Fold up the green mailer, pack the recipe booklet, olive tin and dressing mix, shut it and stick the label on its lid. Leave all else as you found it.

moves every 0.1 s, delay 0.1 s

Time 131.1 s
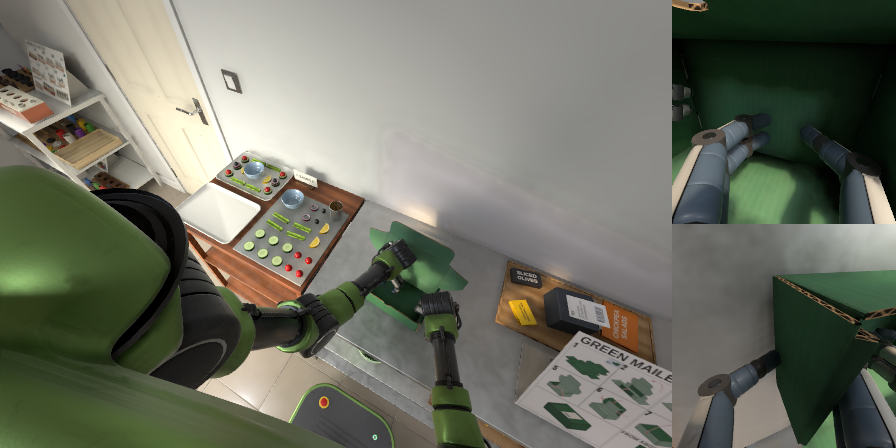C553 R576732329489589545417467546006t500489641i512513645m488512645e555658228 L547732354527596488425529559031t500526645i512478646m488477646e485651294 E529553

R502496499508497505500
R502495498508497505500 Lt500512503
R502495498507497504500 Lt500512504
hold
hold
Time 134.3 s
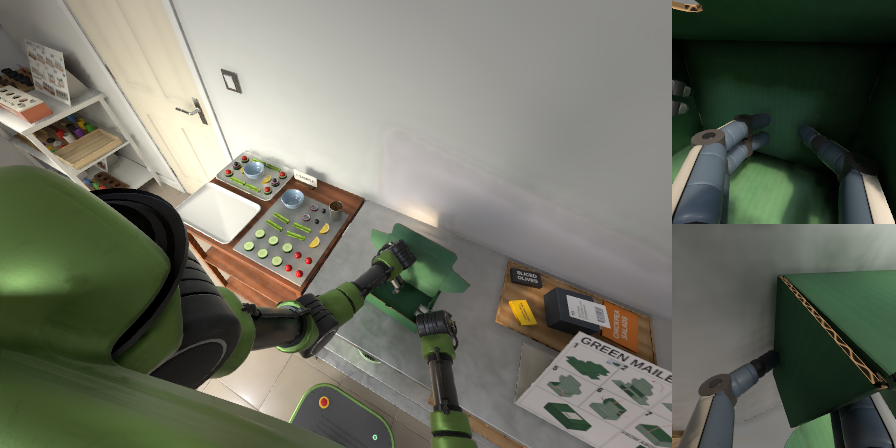C554 R576733328497581559415467540006t500487642i512511643m488510645e554659219 L548732353527595487425529559033t500526646i512476647m488476647e484651293 E529553

R495494496504499500500t500498500i500503500m500503500 L505476497i500499500
R496490496501500500500t500497500i500503500m500503500 L507466494t500508501
R496484497498501501500t500492501i500508501m500510500 L508460492t500493499
R498472499493501503500t500489502i500509502m500512501 L506456492t500487498
R500458499487502505500t500492502i500509502m500510501 L503454494t500487497
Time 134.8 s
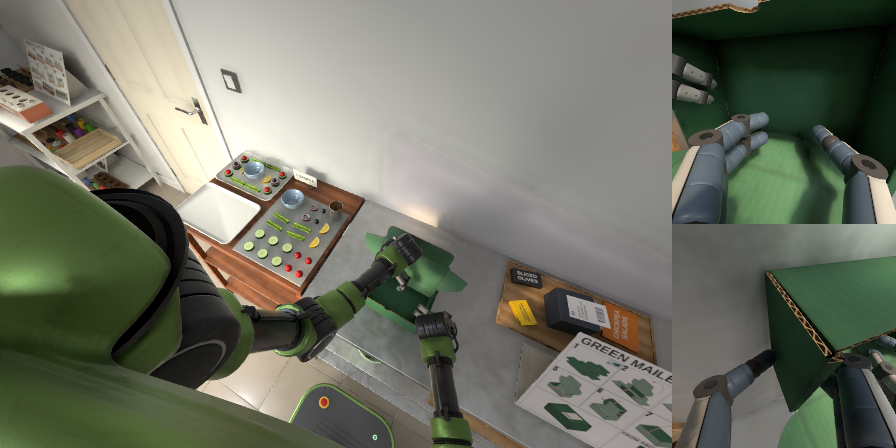C554 R575728326497581559415467541023t500479644i512518644m488519645e554659217 L550719351528595487425530559042t500534647i512475647m488475647e483652291 E529553

R502448498484504507500i500506502 L501453496t500492498
R503445496485507508500t500498501 L499452497
R504450495491511508500i500502501 L499460498
R505460494498516507500 L499474498
R506469493504520506500 L499488498
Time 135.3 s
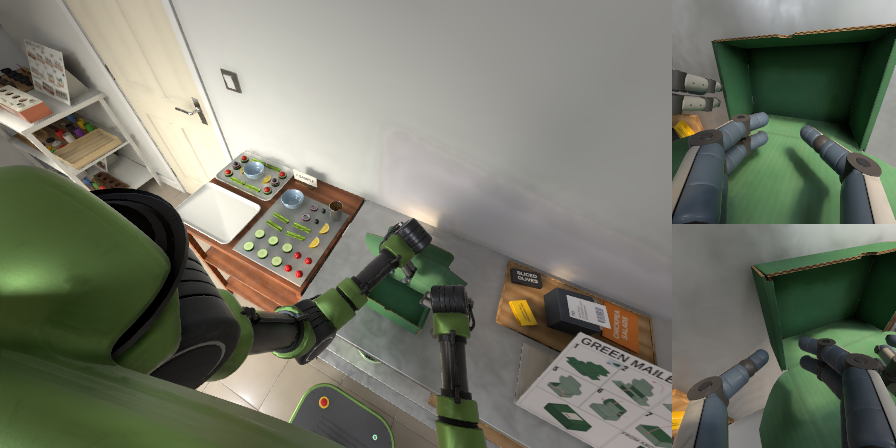C554 R576708325494589546424466555033t500474645i512524647m488524646e555658223 L550702350528595487425530559034t500526645i512475647m488475647e483652290 E529553

R508475492508522505500
R510478491509523504500
R513480491510523504500
R515482491510523503500
R516483490510523504500
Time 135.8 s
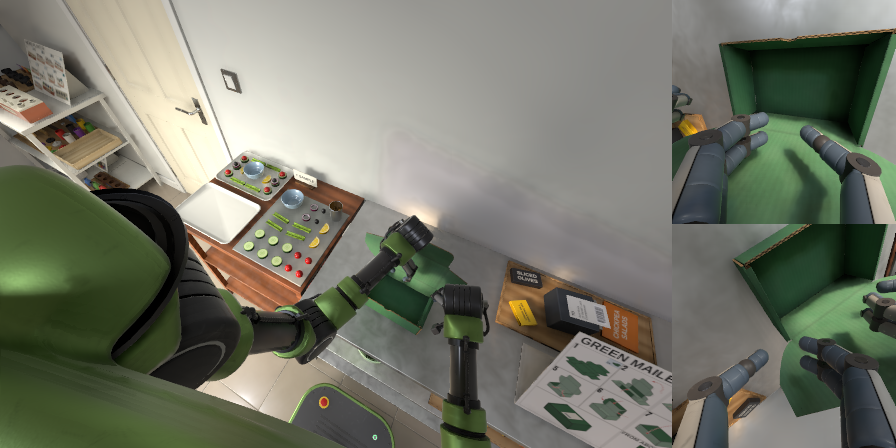C554 R581698322505582557448454571033t500474645i512524647m488524646e554659219 L550701350528595487425530559034t500526645i512475647m488475647e483652290 E529553

R517484490510523503500
R518485488510523504500
R518486487510523504500
R519486487510523504500
R520487486510523503500
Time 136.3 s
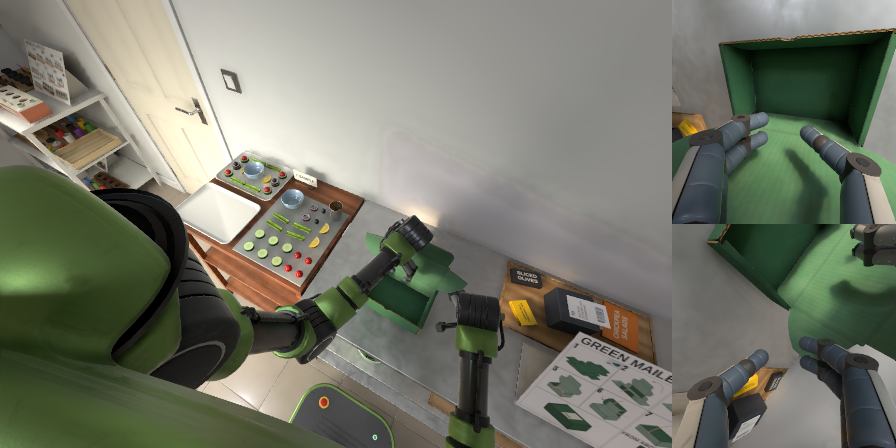C554 R589692318521574564475441577033t500474645i512524647m488524646e553659213 L550701350528595487425531559034t500526645i512475647m488475647e483652290 E529553

R521488486510523503500
R522488485510523503500
R522489484510523503500
R522489483510523503500
R521489483510523503500
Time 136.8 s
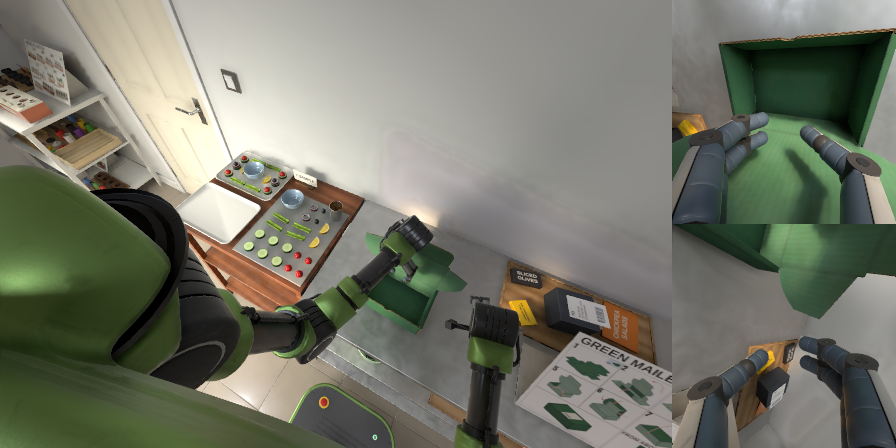C554 R599687312539566564503430571033t500474645i512524647m488524646e552659209 L550701350528595487425531559034t500526645i512475647m488475647e483652290 E529553

R522489482509523503500
R521490482509523504500
R522490481509523504500
R521490480509523503500
R521490479510523503500
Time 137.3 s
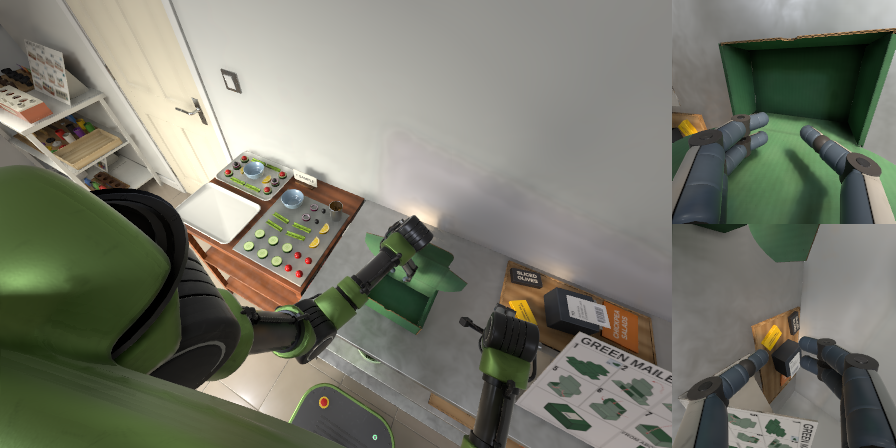C554 R609683304556561557529422556033t500474645i512524647m488524646e550658206 L550701350528595487425531559034t500526645i512475647m488475647e483652291 E529553

R521490479510523503500
R520490479510523503500
R520489479509524503500
R520490479509524503500
R520490479509524503500
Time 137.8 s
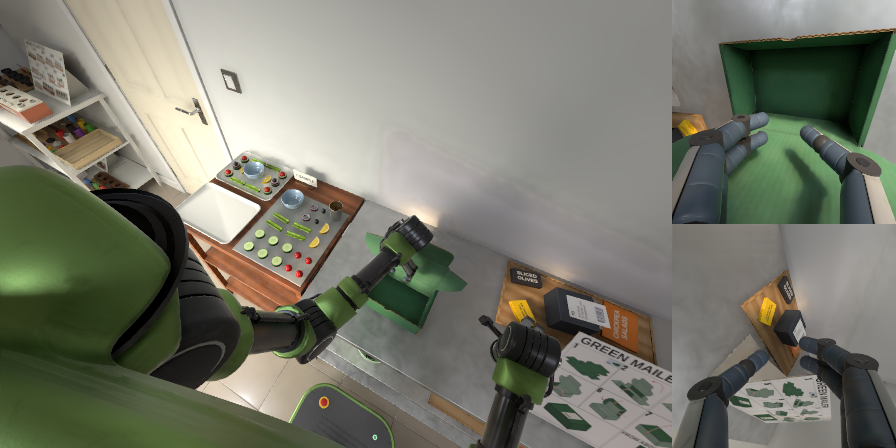C554 R619678295571557542549418529033t500474645i512524647m488524646e548658204 L550701350528595487425530559034t500526645i512475647m488475647e483652291 E529553

R519490478509523503500
R519490478509523503500
R518489478509523503500
R518489478510523503500
R518489478510523503500
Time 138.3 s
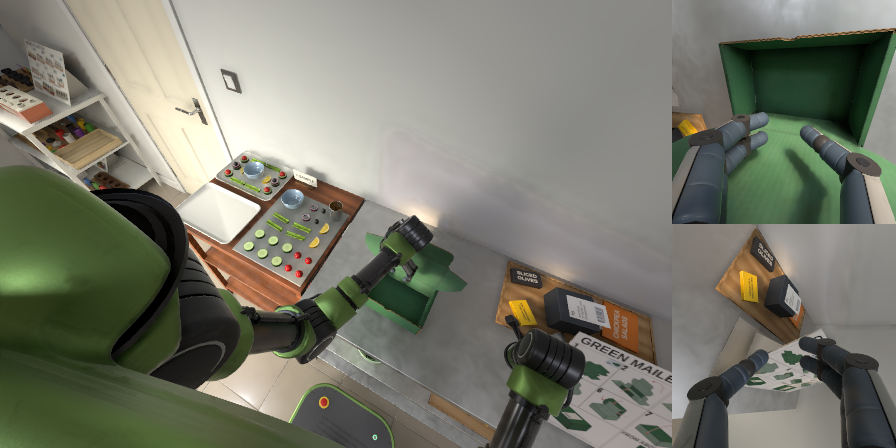C554 R627674286579556524558418500033t500474645i512524647m488524646e547658205 L550701350528595487425530559034t500526645i512475647m488475647e483652291 E529553

R519489478510523503500
R519489478509523503500
R519489478509523503500
R516491482508519502500
R509494489505512501500
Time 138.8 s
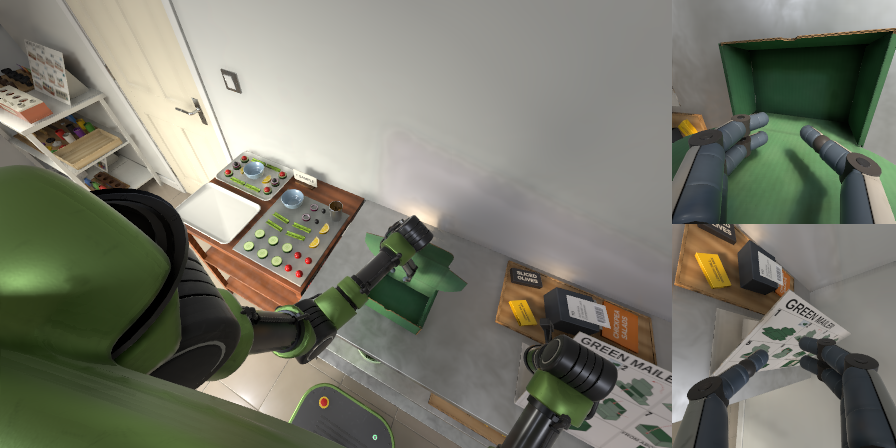C554 R634670278582557507557422474033t500474645i512524647m488524646e548658208 L550701350528595487425530559034t500526645i512475647m488475647e483652291 E529553

R503497495502506500500
R500498498
R499499499
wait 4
L498499499
hold
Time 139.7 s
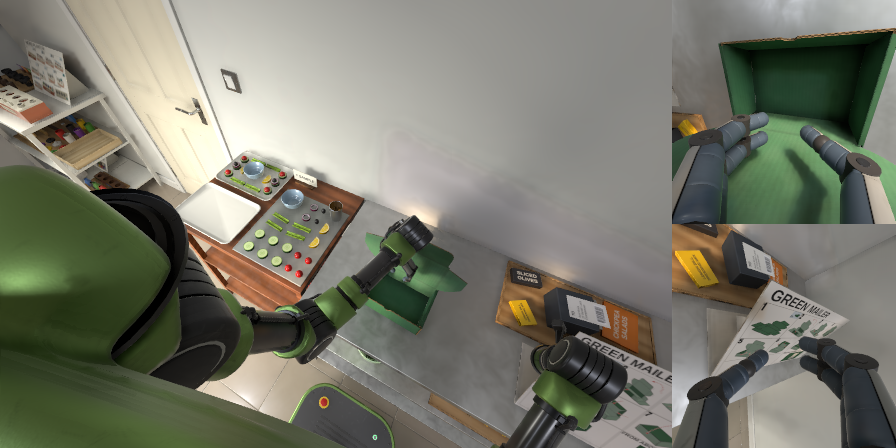C554 R636670276582557504556423469033t500474645i512524647m488524646e548658208 L550701350528595487425530559034t500526645i512475647m488475647e483652291 E529553

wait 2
R499499499
R499495499e501496501 L499495499e500495501
R499488499e501489501 L499488499e500489501
R499483499e501483501 L499483499e500483501
R499483499e501484501 L499484499e501483501
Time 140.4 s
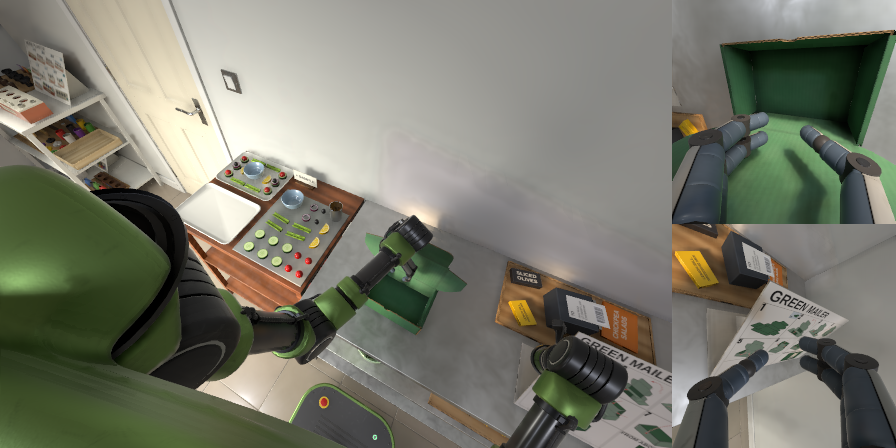C554 R635670276582557504556423469033t500474645i512524647m488524646e548658208 L550701350528595487425531559034t500526645i512475647m488475647e483652290 E529553

hold
hold
L499498500
hold
hold
